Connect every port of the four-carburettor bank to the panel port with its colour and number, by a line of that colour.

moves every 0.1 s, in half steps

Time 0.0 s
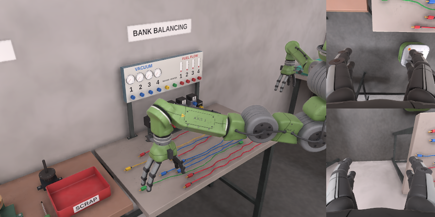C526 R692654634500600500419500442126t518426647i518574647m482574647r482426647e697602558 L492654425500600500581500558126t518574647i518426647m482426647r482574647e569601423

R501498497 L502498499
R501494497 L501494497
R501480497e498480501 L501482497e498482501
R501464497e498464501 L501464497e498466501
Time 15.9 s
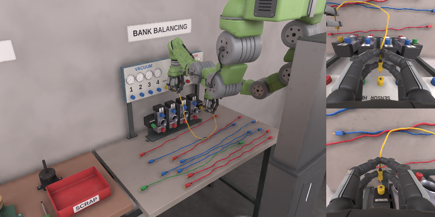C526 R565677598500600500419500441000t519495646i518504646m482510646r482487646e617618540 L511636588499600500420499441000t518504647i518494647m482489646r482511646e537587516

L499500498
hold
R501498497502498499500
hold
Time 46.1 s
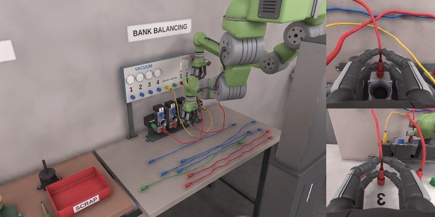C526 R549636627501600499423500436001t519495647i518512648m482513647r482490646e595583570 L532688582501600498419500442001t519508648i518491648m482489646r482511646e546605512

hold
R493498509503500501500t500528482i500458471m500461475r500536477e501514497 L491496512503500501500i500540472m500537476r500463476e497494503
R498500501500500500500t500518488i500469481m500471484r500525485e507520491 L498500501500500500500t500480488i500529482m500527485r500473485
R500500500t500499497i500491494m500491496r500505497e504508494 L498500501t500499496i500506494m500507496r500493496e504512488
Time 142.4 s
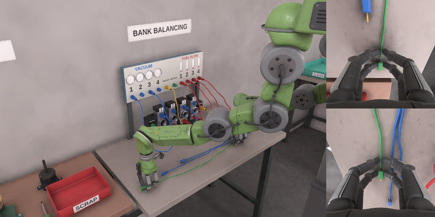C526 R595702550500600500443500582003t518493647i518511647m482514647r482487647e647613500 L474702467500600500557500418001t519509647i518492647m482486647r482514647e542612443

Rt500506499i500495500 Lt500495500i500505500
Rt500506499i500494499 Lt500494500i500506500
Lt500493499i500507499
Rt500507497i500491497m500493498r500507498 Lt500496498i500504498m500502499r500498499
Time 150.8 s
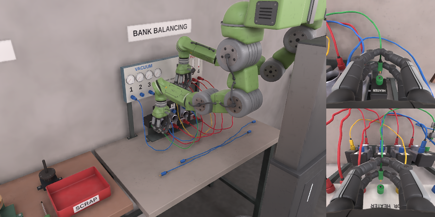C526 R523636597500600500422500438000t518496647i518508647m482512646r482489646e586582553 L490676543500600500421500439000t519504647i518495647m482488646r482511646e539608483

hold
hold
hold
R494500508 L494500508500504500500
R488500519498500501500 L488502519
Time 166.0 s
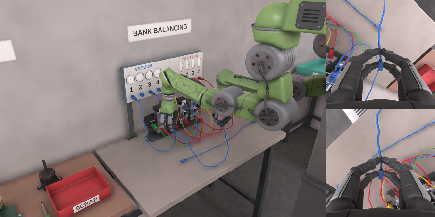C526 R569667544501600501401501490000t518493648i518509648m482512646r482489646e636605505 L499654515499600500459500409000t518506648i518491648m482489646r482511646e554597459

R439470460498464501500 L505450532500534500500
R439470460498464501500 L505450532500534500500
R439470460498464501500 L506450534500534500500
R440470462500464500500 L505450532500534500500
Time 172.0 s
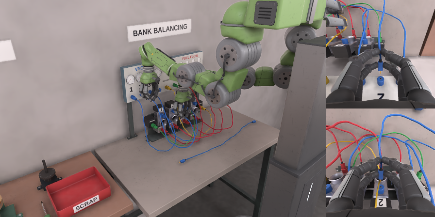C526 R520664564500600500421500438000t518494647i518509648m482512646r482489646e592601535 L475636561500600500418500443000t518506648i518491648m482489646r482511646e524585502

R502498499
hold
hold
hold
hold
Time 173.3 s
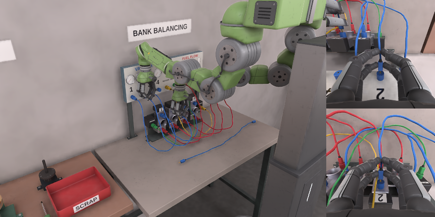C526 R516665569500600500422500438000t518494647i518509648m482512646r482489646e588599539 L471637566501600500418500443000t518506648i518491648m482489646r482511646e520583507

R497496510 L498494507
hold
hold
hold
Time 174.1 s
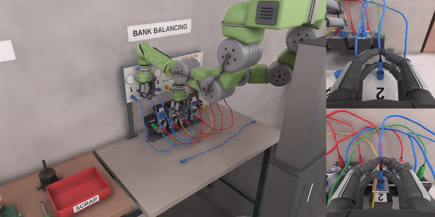C526 R516665569500600500422500437000t518494647i518509648m482512646r482489646e587599540 L471636567500600500418500443000t518506648i518491648m482489646r482511646e519582508

hold
hold
hold
R494494513 L497496510
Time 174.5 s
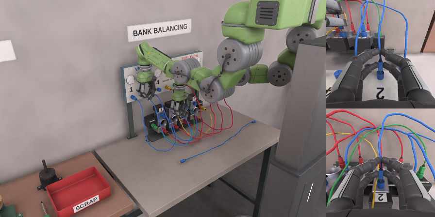C526 R516665569500600500422500437000t518494647i518509648m482512646r482489646e586599540 L471636567500600500418500443000t518506648i518491648m482489646r482511646e519582508

R488492519 L493496515
R485490524 L491496516
R482488527501500502500 L491494516
R482488527 L488494521
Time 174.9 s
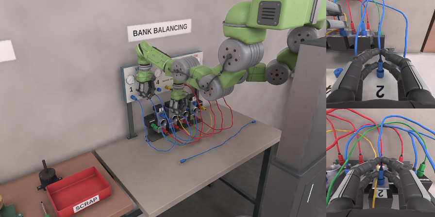C526 R514664571501600499422500437000t519494647i518509648m482512646r482489646e584596542 L470636568501600500418500443000t518506648i518491648m482489646r482511646e518581509

L487494524
R488494519 L485494524
L485496524503500501500
L485496524
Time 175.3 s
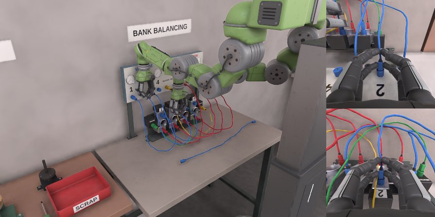C526 R514664571501600499422500437000t519494647i518509648m482512647r482489646e583596542 L469636568501600499418500443000t518506648i518491648m482489646r482511646e516580511

R488494519
hold
hold
hold
R495496510501500502500t500526484i500462474m500464478r500533479 L495498510503500501500t500474483i500538474m500534479r500466479
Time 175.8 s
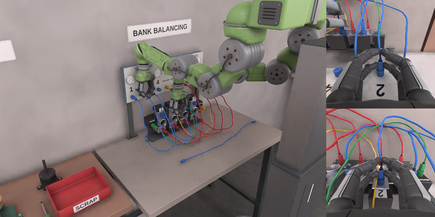C526 R514664571501600499422500437000t519494647i518509648m482512647r482489646e583596542 L469636569501600499418500443000t518506648i518491648m482489646r482511646e516579511

R503498501500500500500t500511492i500479487m500480489r500518490 L503498501500500500500t500489491i500521487m500519490r500481490
R503498501t500493498i500502497m500500498r500499499 L502498499t500507498i500498497m500499499r500501499
Rt500487500i500510499m500507500r500491501 L503498501t500513500i500489499m500492501r500508501
Rt500486500i500512499m500508500r500490501 Lt500513500i500487500m500491501r500509501
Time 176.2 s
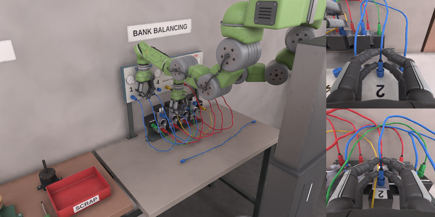C526 R514664571502600499423500437006t519489645i518511646m482515646r482487646e584597541 L469636569501600499418500443006t518512646i518490645m482486646r482514646e517580510

R502496499t500490501i500512500m500507500r500491501 Lm500492501r500508501
R508494493t500497500i500505500m500503500r500496500 L508494493t500503500i500496500m500497500r500503500
R512488487i500501500r500500501 L512486485t500499500
R517482481i500498501r500501500 L516480480i500501500m500501500r500499500
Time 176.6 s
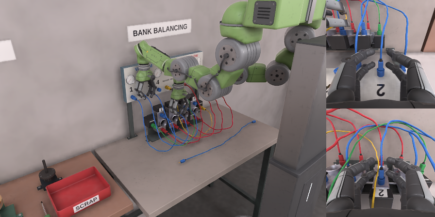C526 R515663571501600499422500437026t518480646i518521646m482520646r482479647e586597540 L470635568501600499418500443025t518520646i518480646m482480646r482520647e518580509

R516476480m500499500 L518476479t500499500
R512478485 L514480487
R506486494 L507484495
R504494499
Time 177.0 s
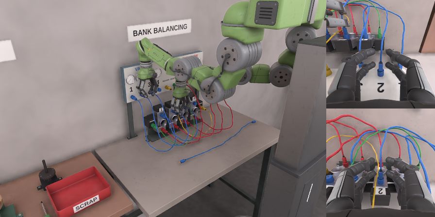C526 R517659567501600499422500437024t518480646i518519647m482520646r482480647e588597538 L472631565501600499418500443023t518519646i518480646m482480647r482520647e520579506

L502496499
hold
hold
hold
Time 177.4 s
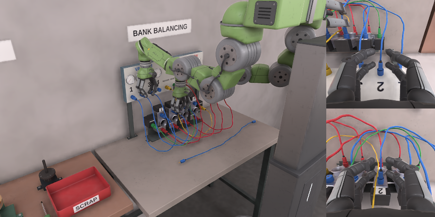C526 R517659568501600499422500437024t518480646i518519647m482520646r482480647e588596538 L472631565501600499418500443023t518519646i518480646m482480647r482520647e520579506

hold
B496500500
B483500500
B467500500
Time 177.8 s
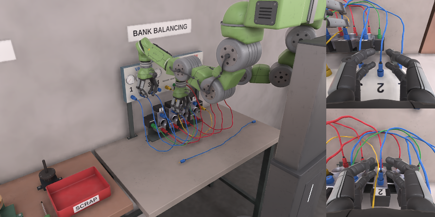C526 R518660567502600499422500437024t518480646i518519647m482520646r482480647e590596536 L472632564501600498418500443023t518519646i518480646m482480647r482520647e522579504

B457500500
B457500500
B466500500
B483500500
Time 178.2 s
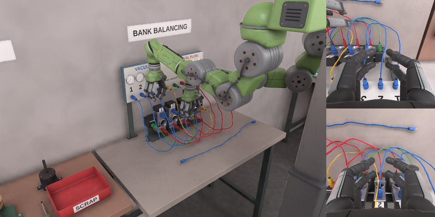C526 R530658550501600500422500437024t518480646i518519647m482520646r482480647e600597522 L485629547501600500418500443023t518519646i518480646m482480647r482520647e532579490

hold
hold
hold
hold
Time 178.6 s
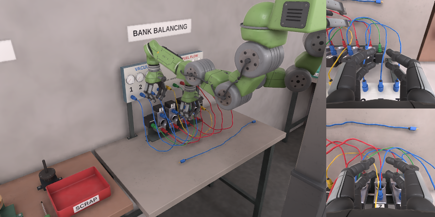C526 R528660553502600498422500437024t518480646i518519647m482520646r482480647e600596522 L482632550502600498418500443023t518519646i518480646m482480647r482520647e532579491

hold
hold
L509494490
hold
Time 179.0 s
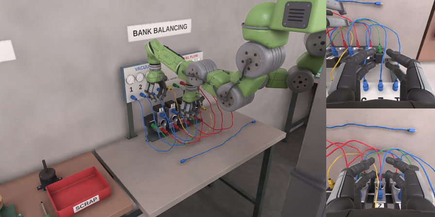C526 R530658550501600500422500437024t518480646i518519647m482520646r482480647e600597522 L485630547501600499418500443023t518519646i518480646m482480647r482520647e532579490

hold
hold
R511494488 L508496493
R525482470 L519488476e512512485
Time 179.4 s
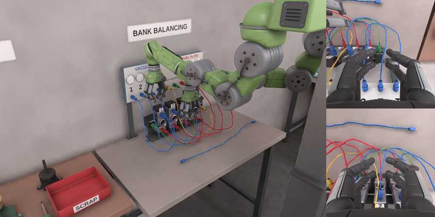C526 R529659551501600499422500437024t518480646i518519647m482520646r482480647e601597522 L483631549501600499418500443023t518519646i518480646m482480647r482520647e532579490

R548472456501508502500 L531482462501492502500e519518476
R564472454500520500500 L539482453501484502500
R581486476500528500500 L543492453500476500500
R588504509499534498500e568526489 L542504456499472498500
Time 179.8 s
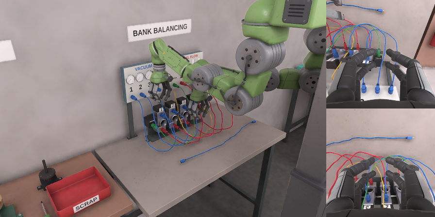C526 R541654543500600500415500447023t518480646i518519647m482520646r482480647e613597516 L490628540500600500424500435023t518519646i518480646m482480647r482520647e538582482

R588516535499538498500e563526497 L537512462497470499500e530524464
R584522545499538498500 L537524466497468499500e527538469
R583524549499538498500 L538536470499468498500
R581524550499538498500 L538542470500468500500
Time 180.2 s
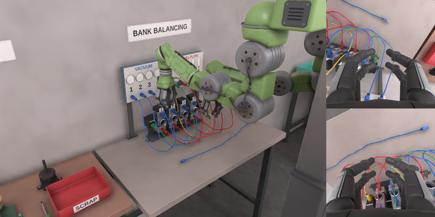C526 R559659551500600499404500472023t518480646i518519647m482520646r482480647e626602515 L498633532501600500440500420023t518519646i518480646m482480647r482520647e545589474

R581524550502538499500 L537544472500468500500
R579526551502536499500 L536548475498470501500
R578526553502536499500 L533550480498470501500
R577528556501538497500 L532552482500468500500
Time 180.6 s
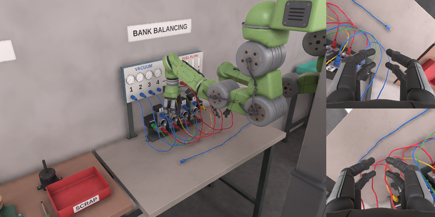C526 R576664562500600499400500499023t518480646i518519647m482520646r482480647e635605514 L505643527500600499460499408023t518519646i518480646m482480647r482520647e552595468

R575528556501538497500 L530552483500468500500
R572528555500536500500 L528554482500470500500
R574528555502536499500 L527554480500470500500
R574526555502538499500 L527554480500470500500
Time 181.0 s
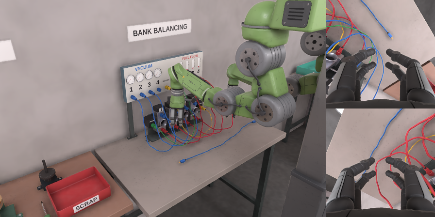C526 R591670575500600499403500526023t518480646i518519647m482520646r482480647e639607515 L511655524500600499483499402023t518519646i518480646m482480647r482520647e556599462

R574526555502538499500 L525554481500468500500
R572528555502536499500 L523556481500468500500
R572530555502536499500 L519556483500470500500
R573528557502538499500 L517558483500470500500
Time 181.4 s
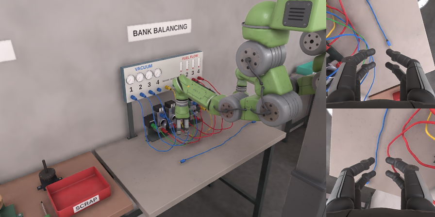C526 R607676586500600499414500551023t518480646i518519647m482520646r482480647e642608519 L516667520501600499506499400023t518519646i518480646m482480647r482520647e560604458

R575528556502538499500 L515558482500468500500
R572528555502536499500 L515558482501468502500
R572528555501536497500 L513558483503470501500
R572528555501538497500 L513560483500470500500
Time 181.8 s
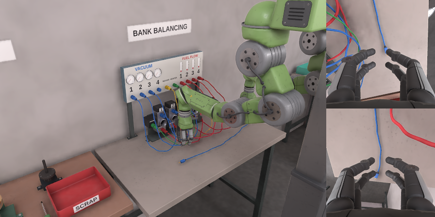C526 R622683599500600498431501573023t518480646i518519647m482520646r482480647e643610526 L519680517500600499528499404023t518519646i518480646m482480647r482520647e563608454

R564530550502538499500 L511554483500470500500
R555532542504536499500 L510548486501470502500
R532530525504528499500 L507536489501476502500
R512524509502520499500 L504524494500482500500
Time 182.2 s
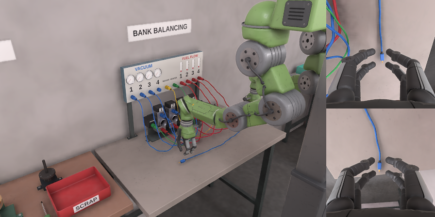C526 R634690608500600499452501588023t518480646i518519647m482520646r482480647e645611533 L521690514500600499548499412023t518519646i518480646m482480647r482520647e564610453

R499514498502512499500 L501510496502490499500
hold
Re499518498 Le506544492
hold
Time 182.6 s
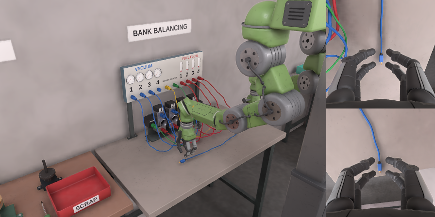C526 R634692608500600500457500590023t518480646i518519647m482520646r482480647e645612533 L521692514501600500552500414023t518519646i518480646m482480647r482520647e564614452

hold
hold
hold
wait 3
R499498496 L499500498
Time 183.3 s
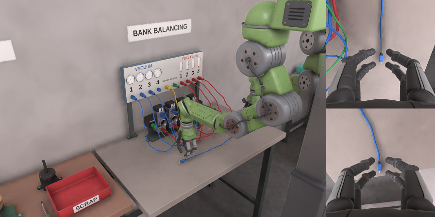C526 R634692608500600500456500590023t518480646i518519647m482520646r482480647e645612533 L521692514500600500551500414023t518519646i518480646m482480647r482520647e564616452

L499500496
hold
hold
hold
R502508495 L501510497
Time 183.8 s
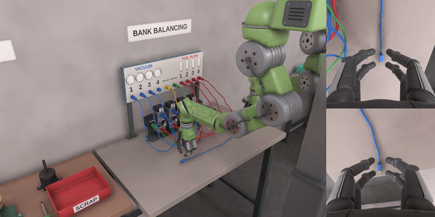C526 R634692607500600500456500590023t518480646i518519647m482520646r482480647e645612533 L520692513500600500551500414023t518519646i518480646m482480647r482520647e564616452

R504520492 L503522497501498502500
R504536492 L503534497
R502542495t500502501i500497500m500498501r500503500 L503542497500498500500t500498500i500502500m500503500r500497500
R501536497500498500500t500504501i500494500m500496501r500505500 L501536497500498500500t500495500i500504500m500505500r500495500
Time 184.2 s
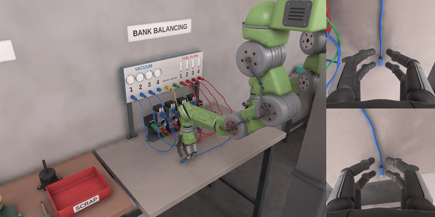C526 R634697606500600500456500590023t518480646i518519647m482520646r482480647e645615533 L521697513500600500552500415023t518519646i518480646m482480647r482520647e564618452

R500522500t500504500m500496500 L499522498i500504500r500495500
R499510498t500506500i500494500m500494500r500505500 L501510497t500495500i500504500m500505500r500494500
Rt500506500i500494500m500494500r500505500 Lt500495500i500504500m500505500r500494500
Rt500505500i500495500m500495500r500505500 Li500504500m500505500r500494500
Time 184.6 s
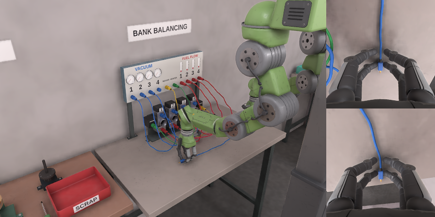C526 R634702607500600500456500590010t519487647i518512647m482514647r482486647e645615534 L521702513500600500553500415012t518513646i518485646m482486647r482514647e564619452

Rt500506500i500494500m500499500r500502500 Lt500495500i500504500m500501500r500499500
Rt500506500i500494500r500500499 Lt500495500i500505500m500500499r500500499
Rt500505500i500494500 L499500498m500500499
Rt500507499i500493499 Lt500495500i500505500
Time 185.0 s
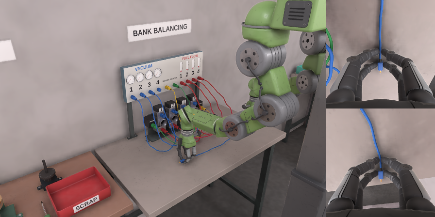C526 R634701606500600500455500590002t519491648i518508648m482514647r482486647e645615534 L521702513500600500553500415002t518508647i518489647m482485647r482513647e564619452

Rt500508496i500490495m500490496r500509497 Lt500495500i500505500
Rt500519490i500475486m500475488r500525489 Lt500494500i500506500
Rt500528483i500462474m500463478r500537479 Lt500497499i500507499
Rt500530481i500459470m500461474r500539475 Lt500487494i500517492m500515494r500485494
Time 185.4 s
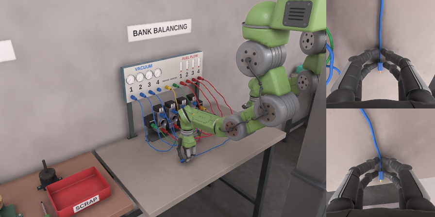C526 R634701606500600500456500590001t519492647i518509648m482512646r482489646e645615534 L521701513500600500553500415001t518507648i518490648m482485647r482514647e564619452

Rm500461475r500538476 Lt500477487i500531481m500530485r500470485
R501492497i500459471r500537476 L501494497t500469480i500541470m500539475r500461475
R501480496 L501484497m500538476
R499462498500494500500e501498491 L499470498500504500500
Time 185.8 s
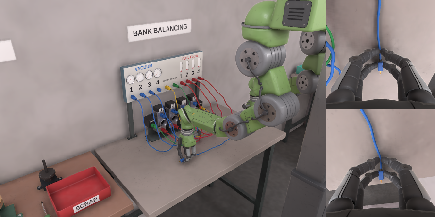C526 R634701606500600500455501590000t519492647i518508648m482512646r482489646e645615533 L521701513500600500553500415000t518506648i518490648m482488646r482511646e564619452

R499446496500486500500 L499454498500512500500i500541471r500463476
R488444489500476500500 L499446504500522500500
R472452476500468500500 L500446513500528500500
R460462465498464501500 L501450521500530500500
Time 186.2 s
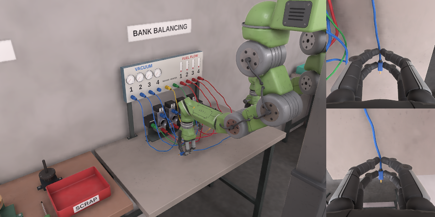C526 R631689604500600500442500581000t519492647i518508648m482512646r482489646e645614529 L521690514500600500541500409000t518506647i518491648m482488646r482511646e565616452

R455468463498464501500 L498452526500530500500
R453470463500464500500 L499454528500532500500
R453470463500464500500 L497452529500532500500
R455470461498464501500 L500452530500532500500
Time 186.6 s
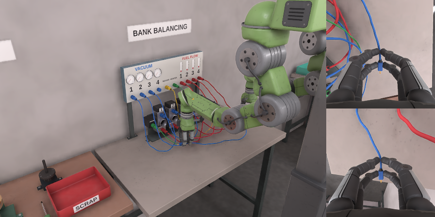C526 R621683597501600500422500563000t519492647i518508648m482512646r482489646e644613523 L520680520499600500519500402000t518505647i518491648m482488646r482511646e563613455

R455472461498464501500 L500452530499532498500
R455472461498464501500 L500454530497532499500
R453472461500464500500 L498454530500530500500
R453472461500464500500 L500454530500530500500
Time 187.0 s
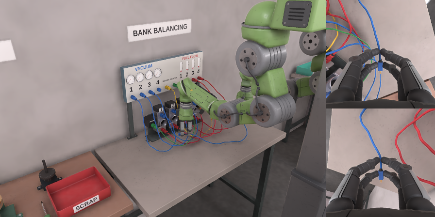C526 R613678590501600500410501543000t519492647i518508648m482512646r482489646e643611518 L520672526500600499498499400000t518505647i518490648m482488646r482511646e560610461

R455472461498464501500 L500452530500532500500
R455470463499466503500 L500452530500532500500
R455472461499464503500 L500454530500532500500
R453472463498464501500 L500454530500530500500
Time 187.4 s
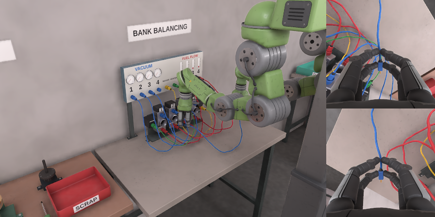C526 R601671581500600500401500515000t519492647i518508648m482512646r482489646e642610515 L520661534499600500472499404000t518505647i518490648m482488646r482511646e558606467

R453472461498464501500 L498452530500530500500
R453472461500464500500 L498454530499530498500
R453472463500464500500 L500454530499532498500
R455472463498464501500 L500454530500532500500
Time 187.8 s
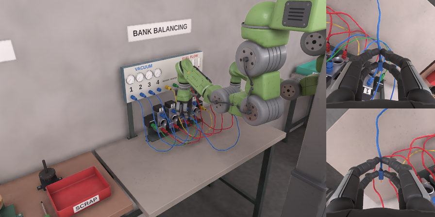C526 R591665573500600500401501488000t519492647i518508648m482512646r482489646e640608514 L520651541500600499451499413000t518505647i518490648m482488646r482511646e555601473

R455472463498464501500 L500454530502532499500
R453472463498464501500 L498454530502530499500
R451470462500464500500 L499454532500530500500
R453472468501464502500 L496458531500532500500
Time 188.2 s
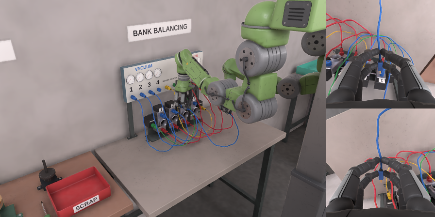C526 R581659566501600500407501462000t519492647i518508648m482512646r482489646e637605514 L519642548500600500433500426000t518505647i518490648m482488646r482511646e552596480

R454476472499464503500 L493464530500532500500
R465482485498470501500 L492474526500526500500
R477488500500478500500 L493486517501520502500
R489496506500486500500 L494494508503512501500
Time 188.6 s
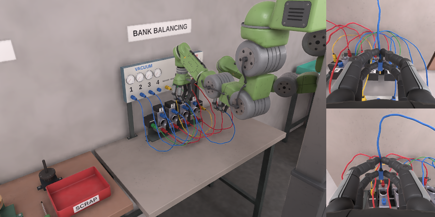C526 R573656563500600500418500443000t519492647i518508648m482512646r482489646e633604515 L517636553500600499419499441000t518505647i518490648m482488646r482511646e550592486

L499498503502506499500
hold
hold
hold
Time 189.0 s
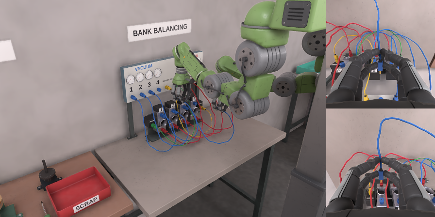C526 R572656563500600500420500440000t519492647i518508648m482512646r482489646e632604516 L517636554500600500418500443000t518505647i518490648m482488646r482511646e550592486

hold
hold
R502500499
hold
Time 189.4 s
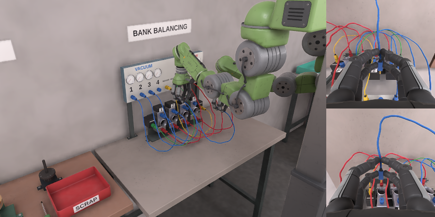C526 R572656563500600500420500441000t519492647i518508648m482512646r482489646e632604516 L517636554500600500418500443000t518505647i518490648m482488646r482511646e550592486

hold
hold
hold
B503500500
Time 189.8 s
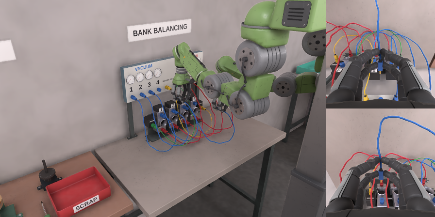C526 R573656563500600500420500441000t519492647i518508648m482512646r482489646e632604516 L517636554500600500418500443000t518505647i518490648m482488646r482511646e550592486

B513500500
B526500500
L498502505498500501500 B536500500
L493506509 B540501501
